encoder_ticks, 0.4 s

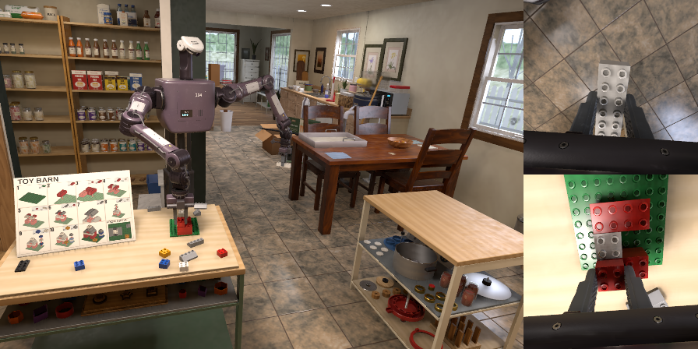R joints 75 29 -100 59 -69 -3 -42, 569 -221 79, 0 0 -100, 28 96 0, 30. L joints 29 110 -107 86 -14 22 114, 67 674 81, 0 0 -100, -58 82 0, 30. Torso joints 887. Base. Camera 1887 -662 789, -79 51 -33, 52 85 5
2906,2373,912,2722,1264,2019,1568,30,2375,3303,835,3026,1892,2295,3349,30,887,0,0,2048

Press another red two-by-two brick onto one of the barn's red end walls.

2894,2358,905,2692,1279,2024,1555,1,2374,3304,842,3028,1885,2293,3348,0,887,0,0,2048
